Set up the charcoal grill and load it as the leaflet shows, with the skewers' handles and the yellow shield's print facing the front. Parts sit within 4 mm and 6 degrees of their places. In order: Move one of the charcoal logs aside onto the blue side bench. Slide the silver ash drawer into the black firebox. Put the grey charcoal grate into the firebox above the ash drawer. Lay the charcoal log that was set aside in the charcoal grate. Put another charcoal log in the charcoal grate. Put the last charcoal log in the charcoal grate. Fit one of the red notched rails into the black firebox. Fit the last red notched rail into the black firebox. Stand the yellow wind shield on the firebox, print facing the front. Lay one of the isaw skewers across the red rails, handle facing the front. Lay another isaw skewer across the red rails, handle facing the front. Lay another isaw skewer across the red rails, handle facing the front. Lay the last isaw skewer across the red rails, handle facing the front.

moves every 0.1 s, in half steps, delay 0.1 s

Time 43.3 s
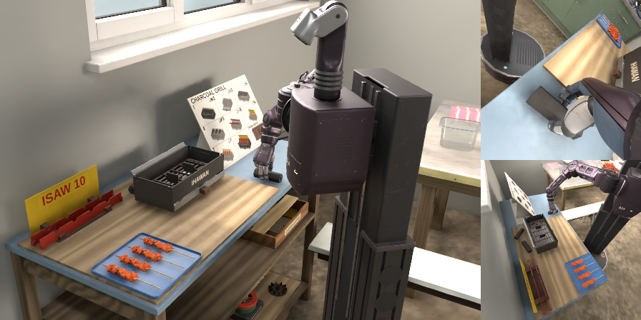C525 R531704671510597520454523414028t512519604i520560605m506560605r492534548l482534544e565611645

R493448491
R474428478498500499500
R454422463496500501500
R435428450495500502500t501511498r499501499l500501500
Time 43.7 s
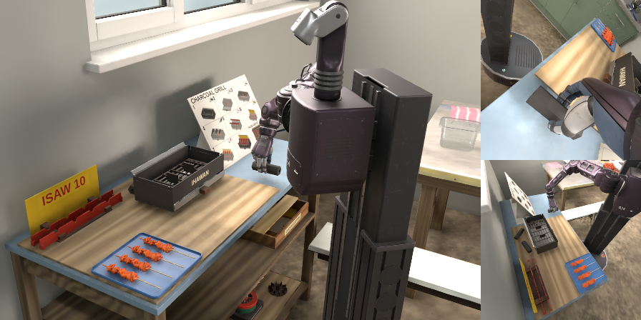C525 R528694669510598519454522414028t512519604i520560605m505560605r492535548l482535543e567605645

R427438443495500502500
R423444441495502502500
R421446441495502502500
R419446440494500504500
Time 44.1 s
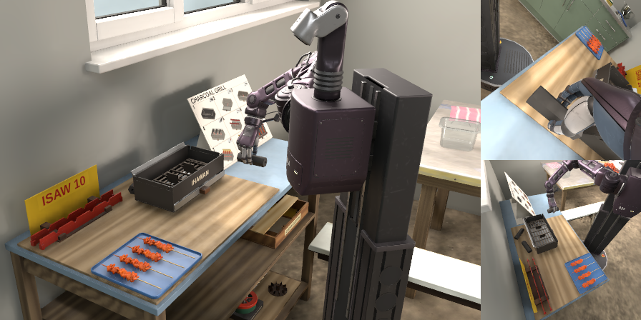C525 R514682658509598516453519414028t512519605i520560605m505560605r491536547l482535543e565597645

R417448441494500504500
R412452448492500504500
R405460456493500502500
R397472468495500502500
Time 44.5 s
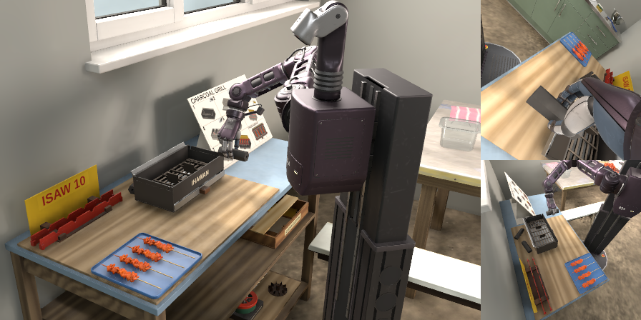C525 R497672647507599512453514413028t512519605i520560605m505560605r491536547l481535543e559594646

R391484479494500504500
R389494489494500504500
R389498497494500504500
R390506500495500502500
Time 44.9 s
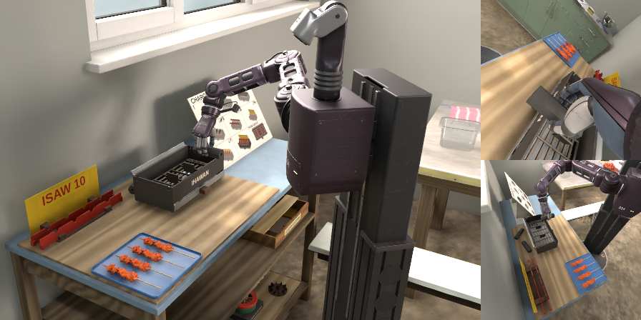C525 R475669644505600508453509412028t512519605i520560605m505560605r491536547l481535543e544598649

R397516498497500503500
R418538497496500505500
R448556499496500505500
R477558500
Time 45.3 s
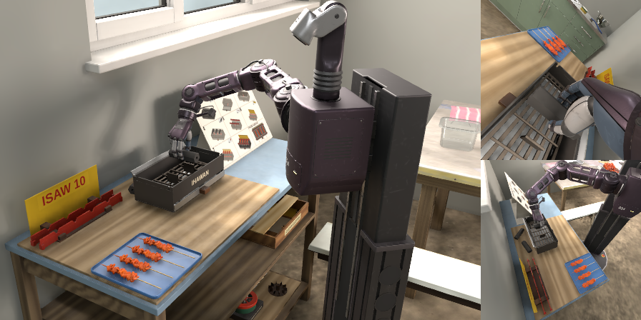C525 R456674644503600504453505412028t512519605i520560605m505560605r491536547l481535543e525605648

R494546500499500502500
R503524499
hold
hold
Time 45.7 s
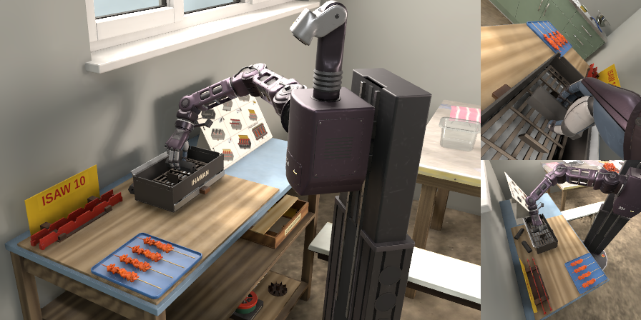C525 R455682644502600503453504412028t512519605i520560605m505560605r491536547l481535543e518608646

hold
hold
R501514498500502500500
R501532498
R501538498
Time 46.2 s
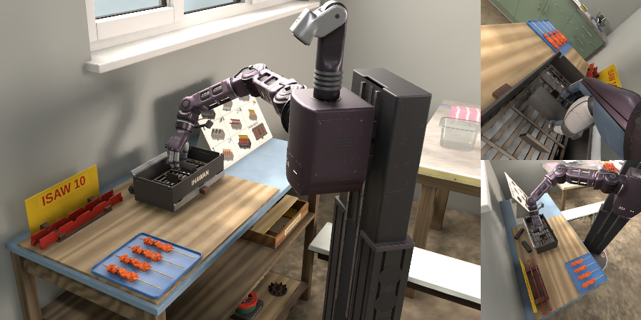C525 R455684644502600503452504412028t512519605i520560605m505560605r491536547l481535543e518609646

R501532498t501509498i499496499m500496499
R501518498t500503500i500499500m500499500
Rt500499500i500501500m500501500
Rt500497500i500503500m500503500
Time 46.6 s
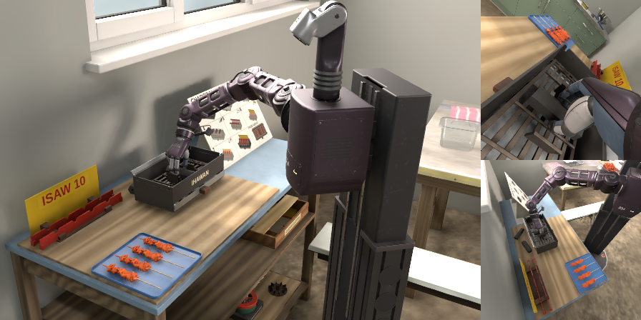C525 R455690644502600503452504412029t512518605i520560605m505560605r491536547l481535543e515611645

Rt500497500i500503500m500503500
hold
Rm500502500
hold
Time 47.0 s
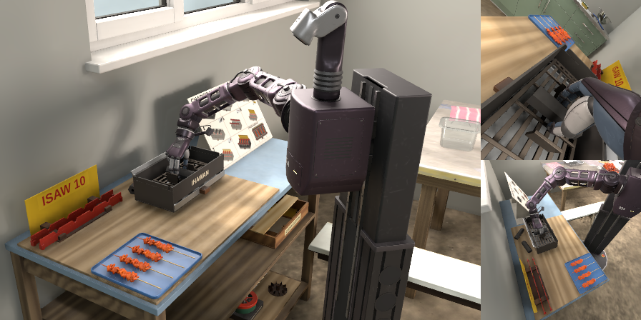C525 R455690644502600503452504412035t512516605i520563605m505563605r491536547l481535543e515611645

hold
Rm500501500
hold
hold
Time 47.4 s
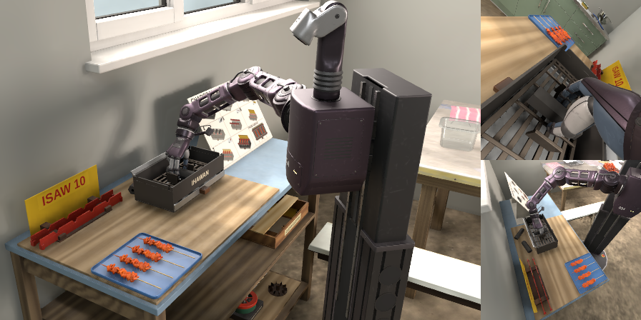C525 R455690644502600503452504412036t512515605i520564605m505564605r491536547l481535543e515611645

R501470498
R501440498500502500500
R497412503500510500500t500499500m500499500
R495408509503520499500t500494500i500505500m500505500r500500501l500500502
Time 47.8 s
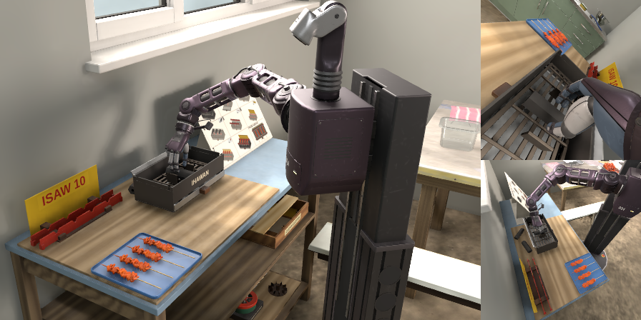C525 R455682644502600503451504413036t512515605i520564605m505564605r491536547l481535543e518609646

R487430519503538497500t500493500i500506500m500506500r500498505l500499503
R481460525505552498500r500499504l501498505
R477484530506560496500i500503500r501499505l500499503
R477496530504562495500r500499504
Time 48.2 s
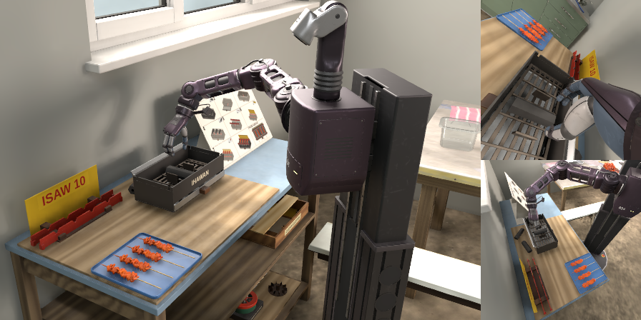C525 R452670649505600505429507430048t512509605i520569605m505570605r491535551l482534547e524605648

R476500532504564495500r500499503l500500501
R476500532504564495500r500500502l501499503
R476500532502564494500l500500501
R477502530503562492500r500500501l500500501
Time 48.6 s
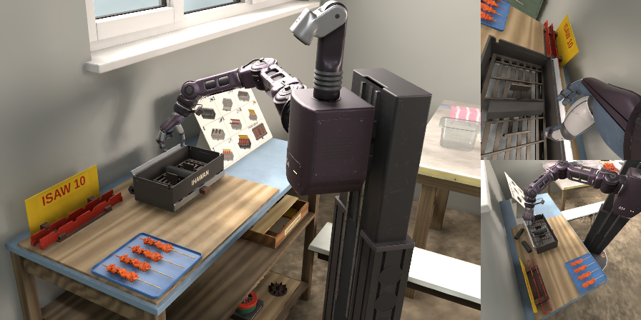C525 R447670656511599504406511467049t512508605i520570605m505570605r492534555l482533549e525604648

R476502532501562492500l500500501
R477500530500562494500l501500501
R478500533500564494500
R479500531500564494500l501499500
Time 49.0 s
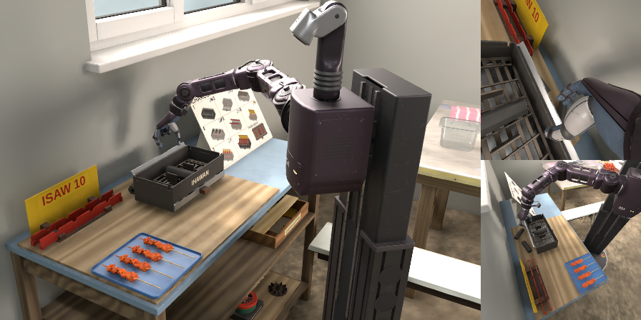C525 R443671662516599498402516508049t512508605i520570605m505570605r491534556l482533550e521605647

R478502533498562493500
R479500531498558495500
R483500526498552495500
R487500519499540496500
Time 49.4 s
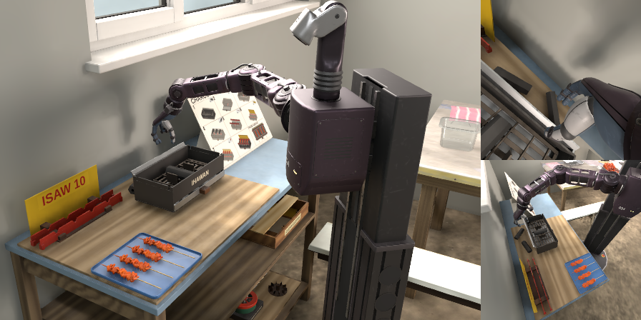C525 R439671669518598489414521547049t512508605i520570605m505570605r492534556l482533550e515608645

R492500510501524498500
hold
hold
hold
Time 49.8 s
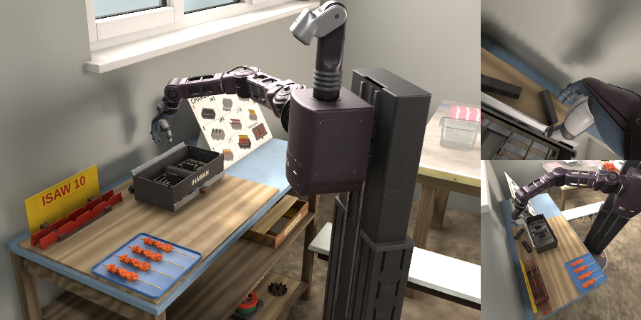C525 R437671671518597486423522559049t512508605i520570605m505570605r492534556l482533550e511610644

hold
hold
R503498497
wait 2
R501500498
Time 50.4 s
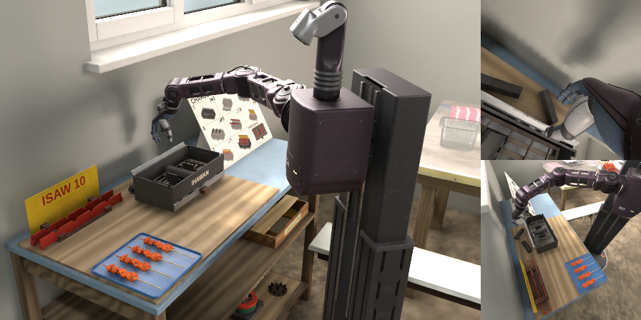C525 R437671671518597487422522559049t512508605i520570605m505570605r492534556l482533550e511610644

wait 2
B497497504
B490488515
B480475530
B472464542
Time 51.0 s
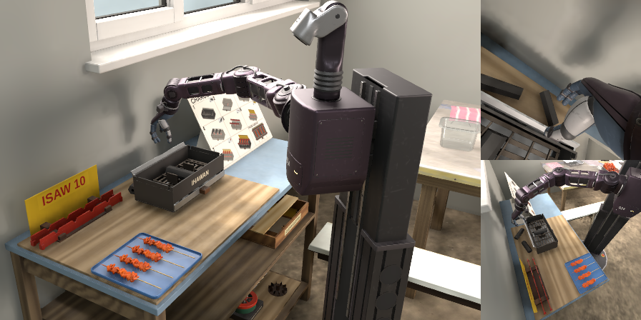C525 R436671670518598487421522558049t512508605i520570605m505570605r492534556l482533550e511610645

B468459548
B470461545
B475468537
B485481522
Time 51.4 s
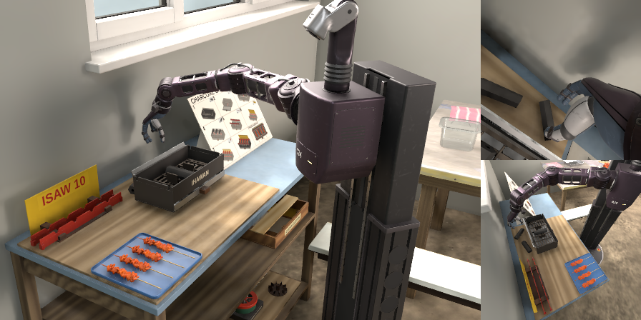C525 R429672672519597489415522547049t512508605i520570605m505570605r492534556l482533550e505610655

hold
hold
hold
hold
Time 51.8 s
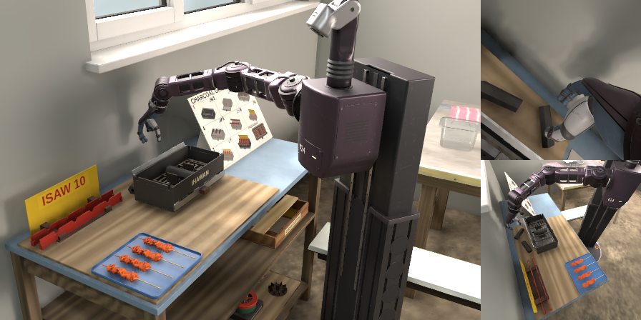C525 R426671671520598490413522544049t512508605i520570605m505570605r492534556l482533550e504610659

hold
hold
hold
hold
